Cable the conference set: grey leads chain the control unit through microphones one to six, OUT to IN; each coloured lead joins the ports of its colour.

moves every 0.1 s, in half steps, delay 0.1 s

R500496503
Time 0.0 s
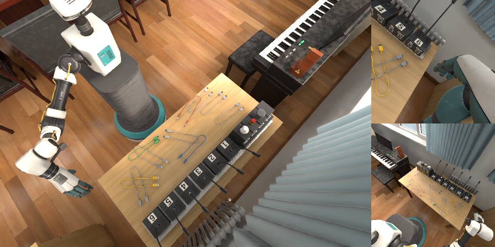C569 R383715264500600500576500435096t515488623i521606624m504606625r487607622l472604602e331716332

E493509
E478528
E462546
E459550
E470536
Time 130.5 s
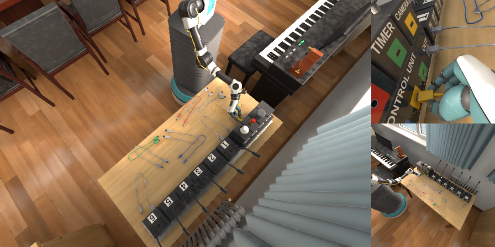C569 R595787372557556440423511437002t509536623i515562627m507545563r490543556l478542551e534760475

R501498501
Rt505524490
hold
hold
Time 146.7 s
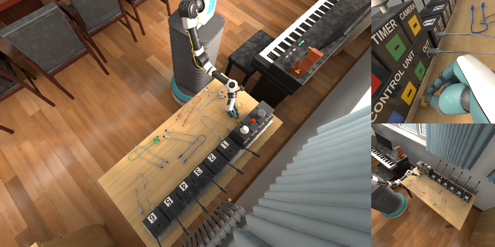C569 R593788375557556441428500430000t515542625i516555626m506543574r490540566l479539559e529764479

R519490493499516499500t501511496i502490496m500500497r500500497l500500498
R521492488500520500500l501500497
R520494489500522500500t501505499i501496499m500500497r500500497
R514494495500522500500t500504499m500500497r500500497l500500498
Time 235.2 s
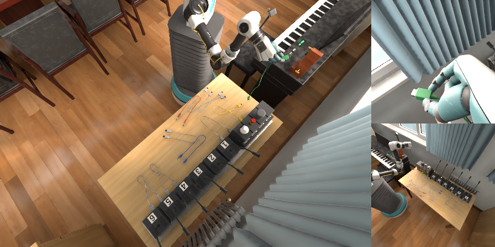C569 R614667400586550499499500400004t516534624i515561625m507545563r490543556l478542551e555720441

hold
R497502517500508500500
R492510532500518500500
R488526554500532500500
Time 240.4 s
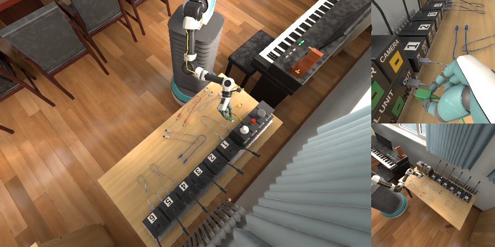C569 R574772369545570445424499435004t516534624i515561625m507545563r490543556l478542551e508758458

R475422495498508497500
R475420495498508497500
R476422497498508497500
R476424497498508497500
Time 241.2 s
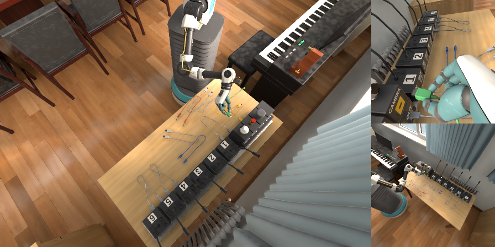C569 R565746367542567439418499443004t516534624i515561625m507545563r490543556l478542551e501746446

hold
hold
hold
hold
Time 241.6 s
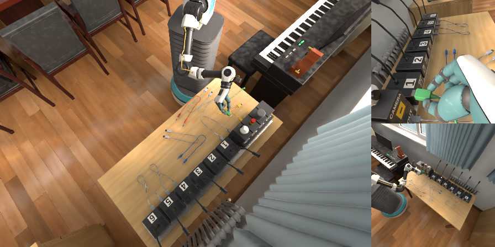C569 R564745366542567439418499443004t515534624i517561625m507545563r490543556l478542551e500745445

R497488499499504498500
R491480494498506497500
R484466487496510498500
R477454480496514498500
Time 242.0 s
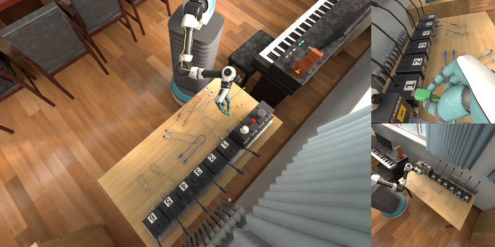C569 R563742365540566437416500446004t515534624i517561625m507545563r490543556l478542551e500743444

R472444476493518497500
R470442474492518496500
R470442474493518497500t503519493
R470440474493518497500
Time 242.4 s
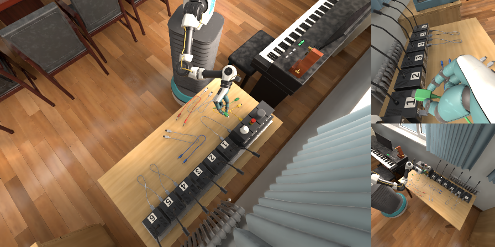C569 R557732359534562430410500456004t515534624i518561625m507545563r490543556l478542551e501738439

R473446477493518497500
R477454480493516497500
R483466485494512499500
R487476492
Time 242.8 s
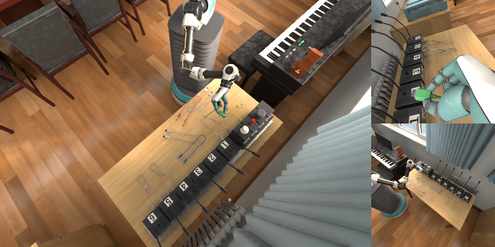C569 R552724355528559424406500466004t515534624i518561625m507545563r490543556l478542551e504735437

R494486499t504519493
R498492501499502498500
hold
hold
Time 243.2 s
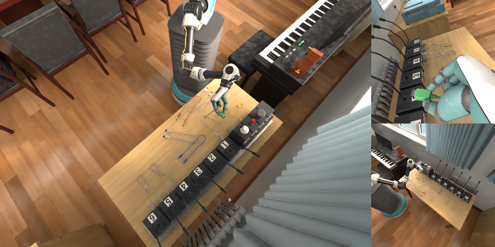C569 R552722354527559424405500467004t516534624i518561625m507545563r490543556l478542551e505735436

hold
R504488507498498501500
R510478510498496501500
R522462519497492499500
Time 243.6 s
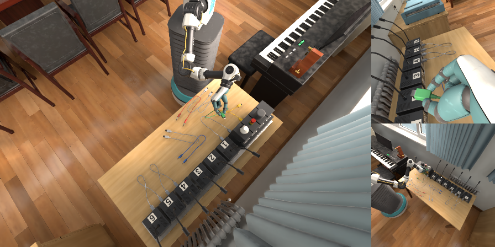C569 R552721355527558423406500466004t516534624i518561625m507545563r490543556l478542551e505735436

R532450526497488499500
R543436531496486498500
R549428537496484498500t504519493
R553424539496482498500
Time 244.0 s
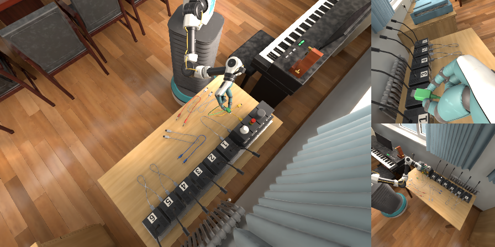C569 R560711360534557425409500459004t516534624i518561625m507545563r490543556l478542551e514736437

R554426543496480498500
R556428547496480498500
R556434551496478498500
R557440556496476498500
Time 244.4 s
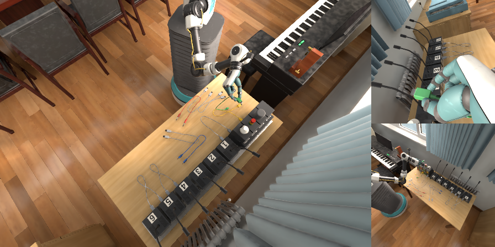C569 R571698368545555429415500447004t518534624i518561625m507545563r490543556l478542551e529736439

R558448560496474498500
R558456564496472498500
R559460569496472498500
R558468572497470499500
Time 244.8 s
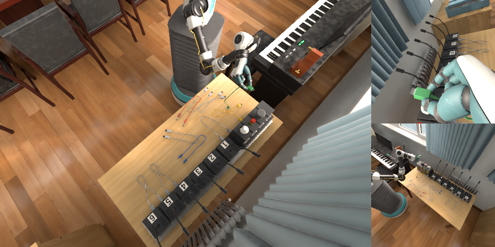C569 R582689380557553437426500433004t518534624i518561625m507545563r490543556l478542551e543736444

R558474574499470498500
R558480574499468498500
R556482576499468498500
R556482576499470498500
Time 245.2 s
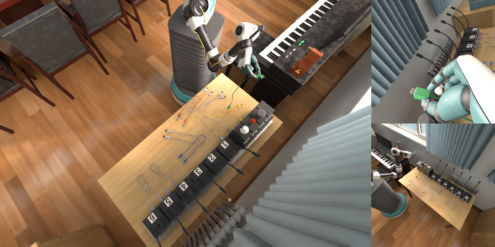C569 R594686394569552450441500419004t518534624i518561625m507545563r490543556l478542551e555737452

R555484574499470498500
R550486567499472498500
R545486559499476498500
R535488549499480498500
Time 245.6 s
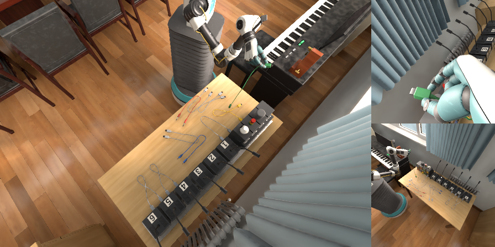C569 R604684407578551462457500410004t518534624i518561625m507545563r490543556l478542551e566737462

R529490539499484498500
R519492528499488498500
R511492519
hold
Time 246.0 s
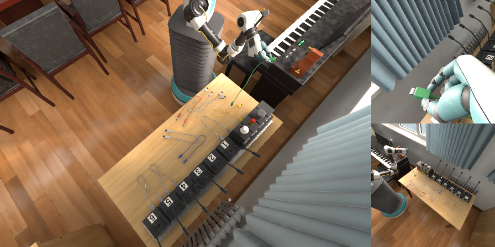C569 R609683413581550469464499407004t518534624i518561625m507545563r490543556l478542551e570737467

R502496506500498500500
hold
hold
hold
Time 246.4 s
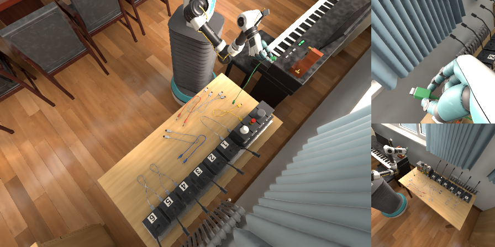C569 R609683413581550469465500406004t518534624i518561625m507545563r490543556l478542551e570736467

R498496504
hold
R496496505
hold
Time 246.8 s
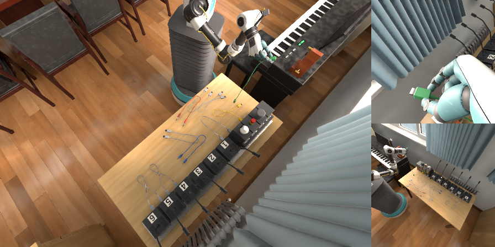C569 R609682413581550469465500406004t518534624i518561625m507545563r490543556l478542551e570736467

hold
hold
hold
hold
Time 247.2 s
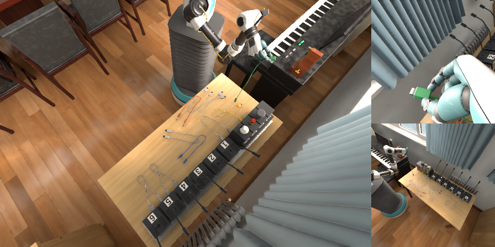C569 R608683413581550469465500406004t518534624i518561625m507545563r490543556l478542551e570737467

hold
hold
hold
hold
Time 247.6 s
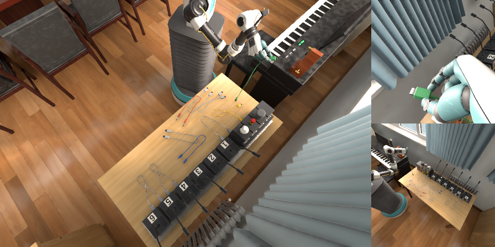C569 R608683413581550469465500406004t518534624i518561625m507545563r490543556l478542551e570737467

hold
hold
hold
hold
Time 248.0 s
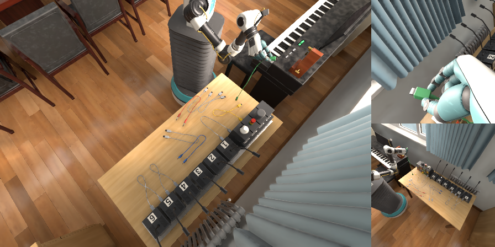C569 R608683413581550469465500406004t518534624i518561625m507545563r490543556l478542551e570737467

hold
hold
hold
hold
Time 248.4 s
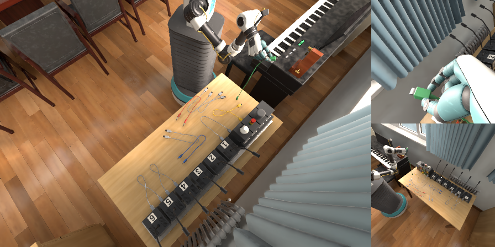C569 R608683413581550469465500406004t518534624i518561625m507545563r490543556l478542551e570737467

hold
hold
hold
hold
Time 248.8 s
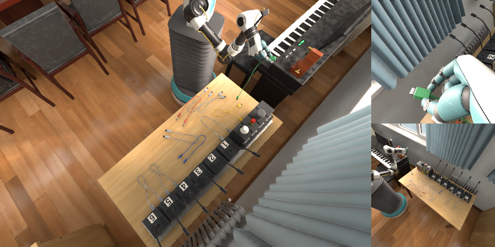C569 R608683413581550469465500406004t518534624i518561625m507545563r490543556l478542551e570737467

hold
hold
hold
hold
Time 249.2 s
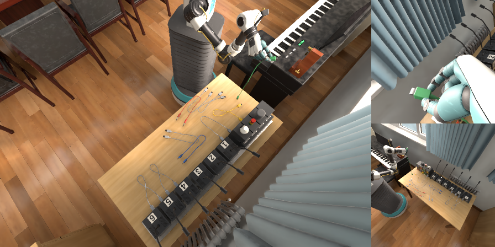C569 R608683413581550469465500406004t518534624i518561625m507545563r490543556l478542551e570737467

hold
hold
hold
hold
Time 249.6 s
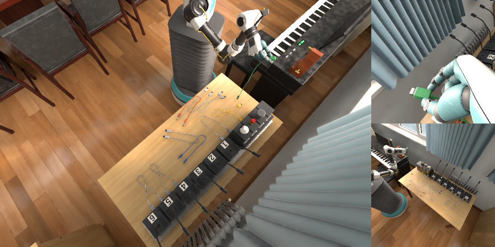C569 R608683413581550469465500406004t518534624i518561625m507545563r490543556l478542551e570737467

hold
hold
hold
hold
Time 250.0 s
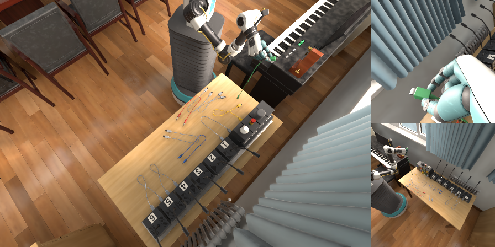C569 R608683413581550469465500406004t518534624i518561625m507545563r490543556l478542551e570737467

hold
hold
hold
R494504506501502502500
R490512510
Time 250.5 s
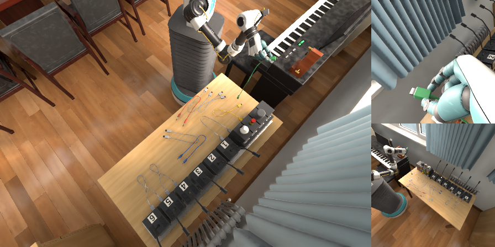C569 R608683413581550469465500406004t518534624i518561625m507545563r490543556l478542551e570737467

R481528518502502503500
R471542525502504503500
R459562532502506506500
R450576534503508508500
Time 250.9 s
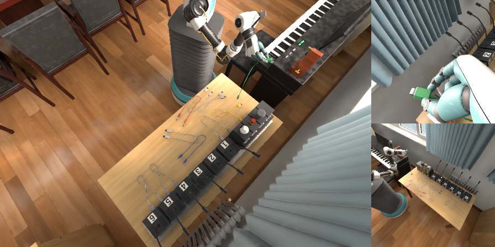C569 R604689416579552468463500407004t518534624i518561625m507545563r490543556l478542551e566744471

R446586531504508509500
R443592526504510509500
R442594522504512509500
R441596516505512511500
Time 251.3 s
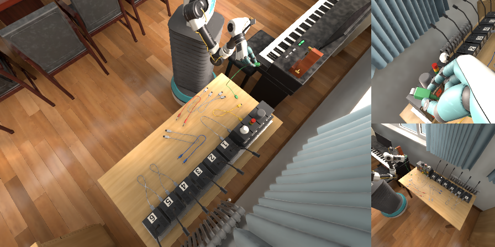C569 R594706421574557465457500410004t518534624i518561625m507545563r490543556l478542551e553758479

R443594509507512510500
R445596501505514511500
R449596489504514509500
R455596477504514509500
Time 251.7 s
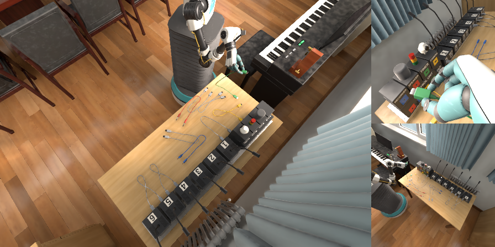C569 R583725422567563461450500414004t518534624i518561625m507545563r490543556l478542551e531768483

R464596464504514507500
R472592451504512507500
R481590440502512506500
R489586430502510506500
